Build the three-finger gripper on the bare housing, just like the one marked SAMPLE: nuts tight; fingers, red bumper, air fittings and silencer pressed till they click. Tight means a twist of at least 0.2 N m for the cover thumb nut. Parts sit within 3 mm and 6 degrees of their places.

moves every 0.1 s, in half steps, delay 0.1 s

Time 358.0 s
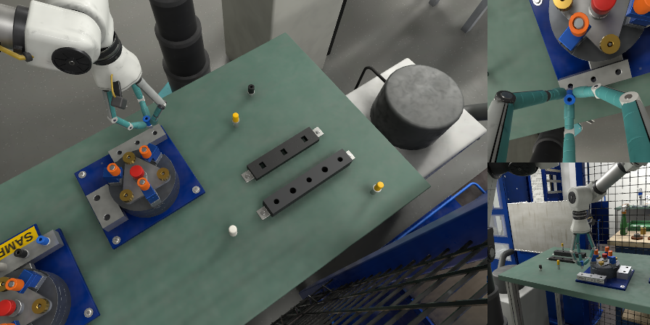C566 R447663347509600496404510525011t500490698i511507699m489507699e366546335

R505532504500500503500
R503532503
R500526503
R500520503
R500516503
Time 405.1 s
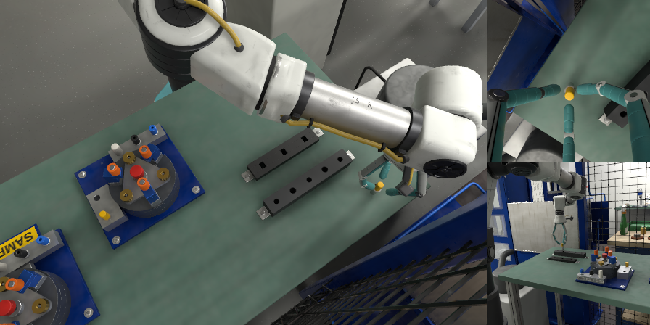C566 R570672313505600497436505577027t500480699i517510699m483510699e480580332

hold
Rt500502500i498499500m502499500
Rt500508500i493496500m504497500
Rt500509500i496498500
Rt500504500i496498500m504497500
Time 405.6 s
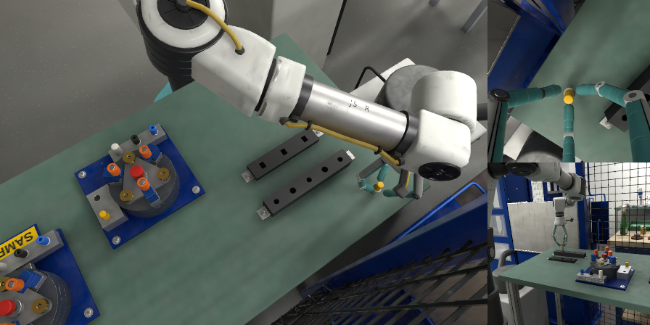C566 R570674313505600497436506577021t500483699i515509699m485509699e481581332

Rt500503500i497498500m504498500
Rt500501500i498499500m502499500
Rt500506498i494496497m506497497
Rt500509497i489493495m511494495
Rt500510496i487492494m513493494
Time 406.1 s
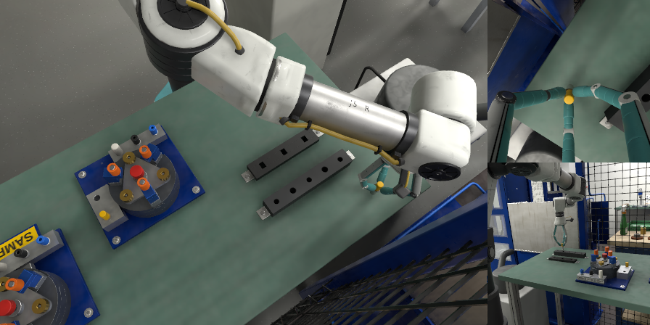C566 R570674313505600497436506577011t500489699i511506699m489506699e481581332

Ri488493495m512493495
hold
hold
R495476503
R486458504
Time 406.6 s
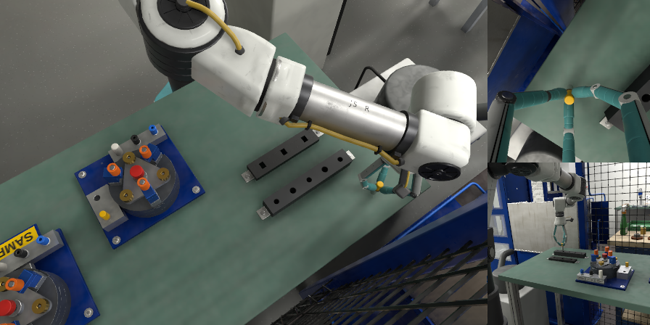C566 R570674313505600497436506577009t500490698i510506699m490506698e481581332

R462442502
R432442502
R401448499
R379454500e379470439
R364458499
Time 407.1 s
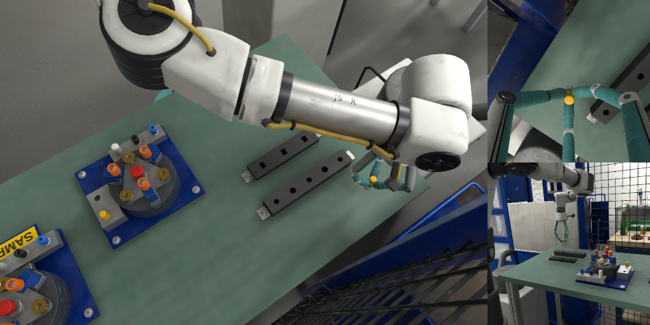C566 R562665313506600497436506576009t500490698i510506699m490506698e470576325

R360460501
R357462501
R358464500502498501500
R360464501
R360464501
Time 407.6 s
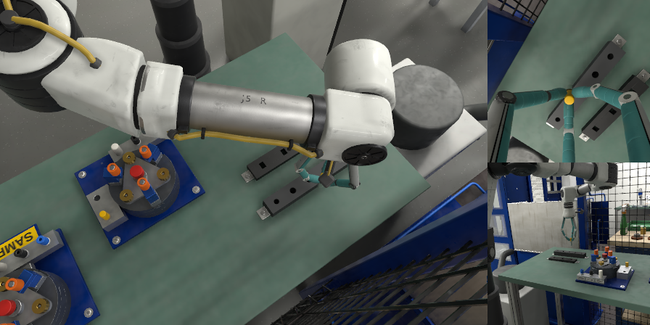C566 R535658312506600496436507576009t500491698i510506699m490506698e442570314

R360464501
R358464500500498503500i487494495
R358462500
R358462500
R360462501
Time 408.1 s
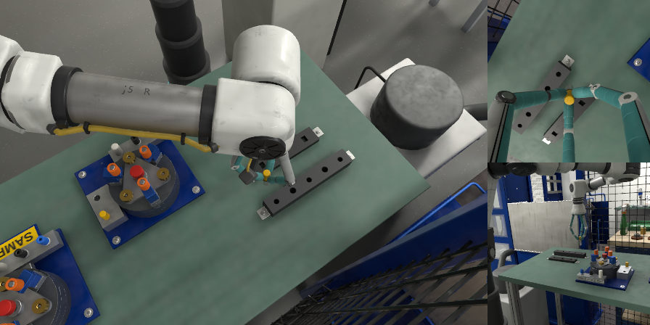C566 R507651311506600496435507576009t500491698i510506699m490506698e415565313

R360464501
R360464501502498501500
R360464501
R358464500
R360464501
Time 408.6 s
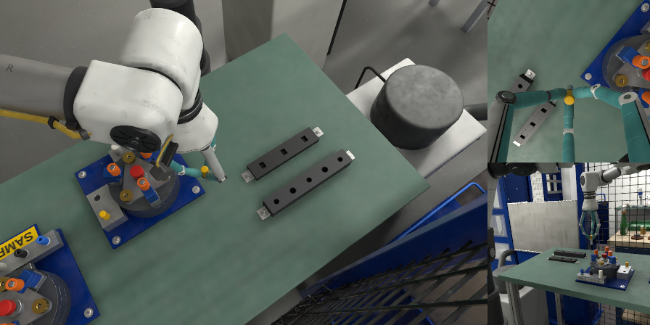C566 R479645310506600496434506575009t500491698i509506699m490506698e387557321

R358464500e379460583
R360462501502498501500
R360462501
R360466501
R360476501e405468608
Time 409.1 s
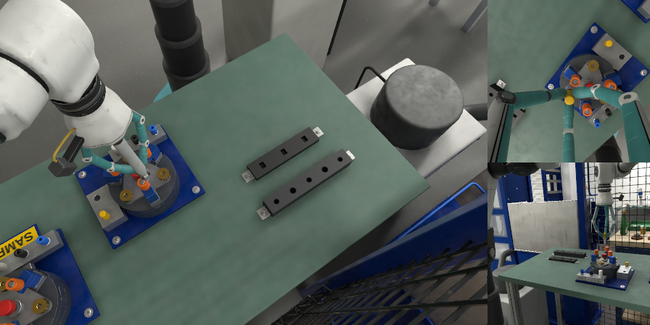C566 R450638309506600497433506574009t500491698i509506699m490506698e363549337

R362492501e419474604
R381530501e439486584
R405566500500498500500i488493495m512494495e462494557
R439592501e489504519
R469598500e501510496
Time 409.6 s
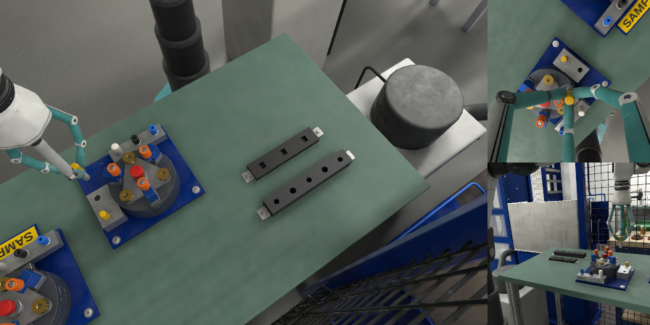C566 R425639308506600497433506574009t500491698i509506699m490506698e347544355

R489586501e513510479
R499570502499500502500e511512478
R500544503
hold
hold
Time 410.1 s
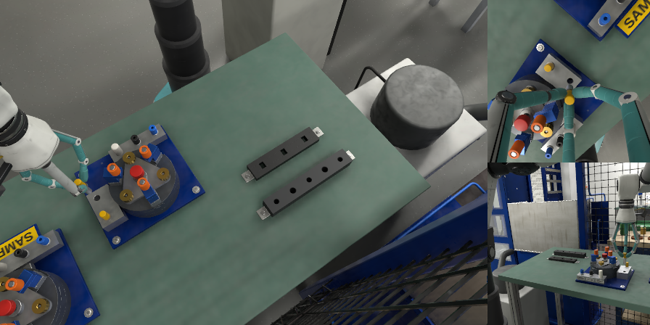C566 R421656308505600497433506574009t500491698i510506699m490506698e348546353

hold
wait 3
R503498503
R504498501
hold
hold
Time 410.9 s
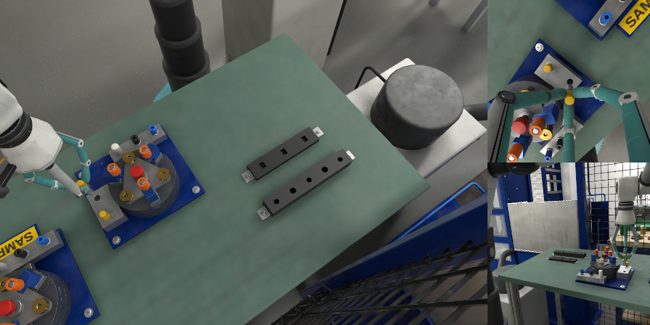C566 R421657308505600497433506574009t500491698i510506699m490506698e349546353

hold
hold
R503510500503500503500
R504522498503500505500
R503530497
R503530497
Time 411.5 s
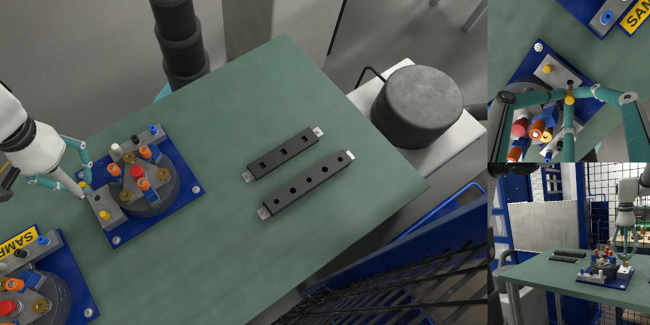C566 R421659308504600498433504574009t500491698i510506699m490506698e350546351

R502524501
R500520503
R500516503
R502514501
R502514501
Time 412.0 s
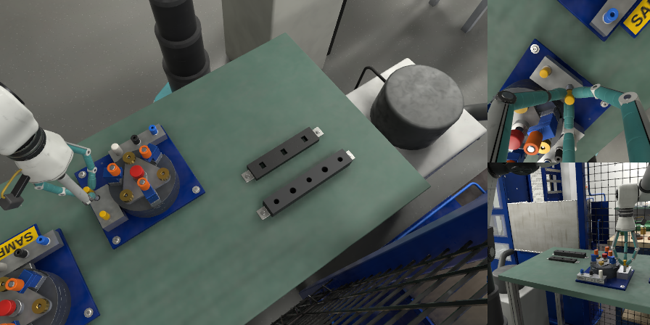C566 R421664307503600498433503574009t500491698i510506699m490506698e352547348

R502516504
R502522504
R500526503
R500522503
R502516501
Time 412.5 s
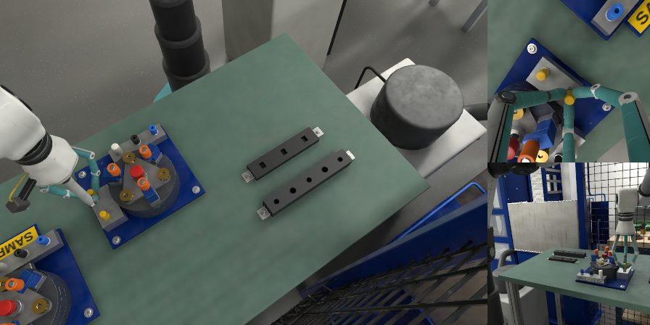C566 R421669307503600499433503574009t500491698i510506699m490506698e354548346

R502510501
hold
Rt500508498i487493495m512495496
hold
hold
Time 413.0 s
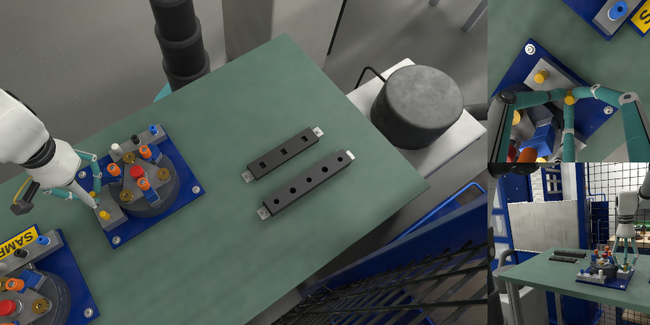C566 R421671307503600498433503574009t500491698i509506699m490506698e355548345

R500496503t500504499i493497498m506497498
Rt500500499i500499500m500499500
Rt500499500i501500500m499500500
Rt500498500i501501500m499501500
Rt500498500i502501500m499501500
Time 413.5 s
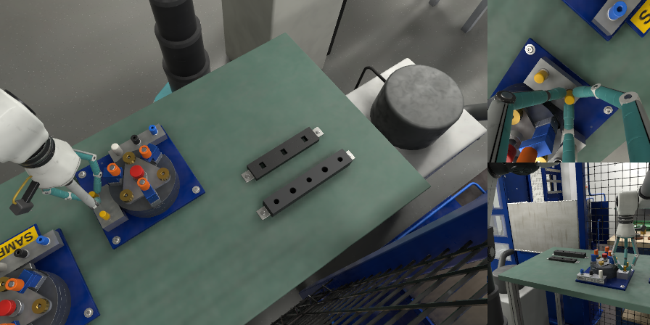C566 R421671307503600498433503574012t500489699i511507699m488507699e355548345

Rt500497500i502501500m498501500
Rt500497500i502501500m497501500
Rt500496500i502501500m498501500
Rt500496500i502501500
Ri502501500m499501500
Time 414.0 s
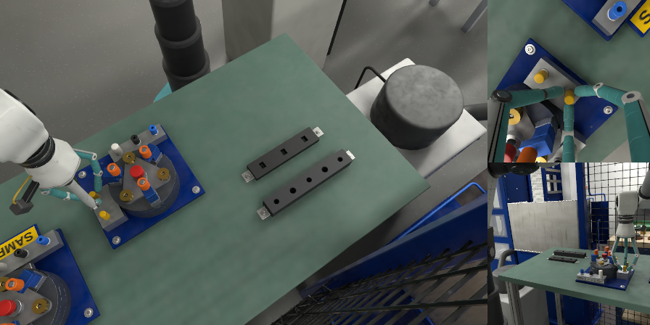C566 R421671307503600498433503574020t500484699i514509699m485509699e355548345

Ri502500500
Rt500499500
Rt500499500
Rt500499500
Rt500500501
hold
R503494503t500496500i504502500m496502500e499510502
R502474504t500490500i509505500m491505500
R500450506t500486500i513507500m487507500
R497422513502500501500t500487500i512507500m488507500
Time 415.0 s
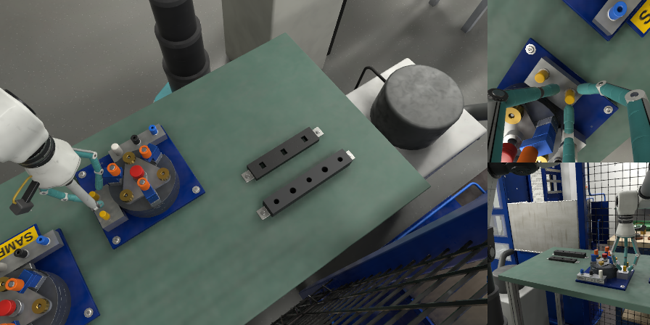C566 R421670307503600498433503574033t500477699i520511699m481512699e354548346

R495400522
R494380532e466478552
R492368538502500504500e459478560
R490370539
R490380536
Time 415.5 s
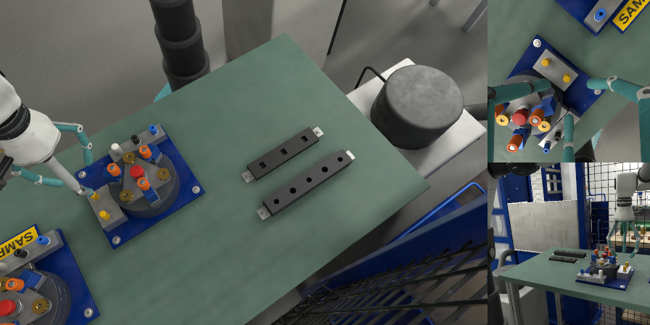C566 R420651311502600499433502574060t500464699i532518699m469518699e348544355

R492402530
R495422525503500503500
R497450516
hold
hold
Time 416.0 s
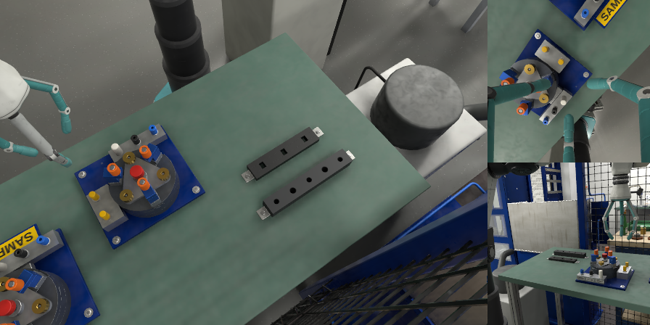C566 R418632317500600499432501574060t500464699i532518699m469518699e344540363

hold
hold
hold
hold
hold
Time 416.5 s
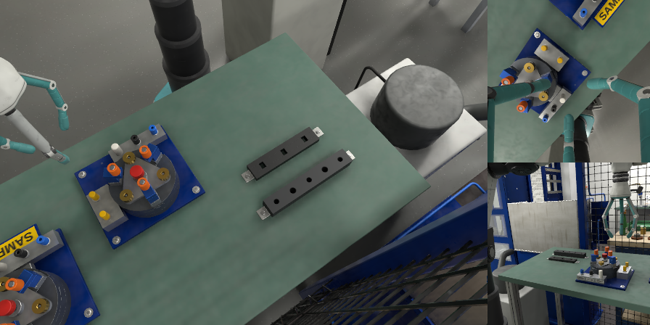C566 R418631317500600500432500574060t500464699i532518699m469518699e344540363

hold
hold
hold
hold
hold
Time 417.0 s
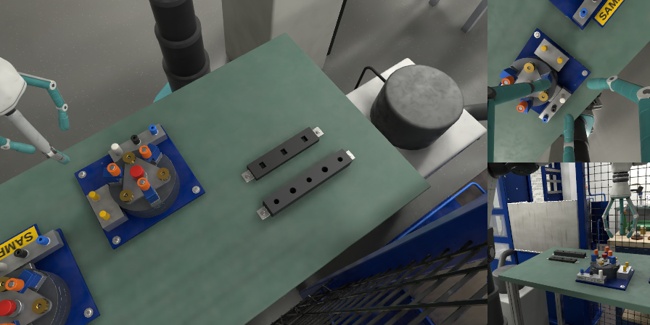C566 R418631317500600500432500574060t500464699i532518699m469518699e344540363

done
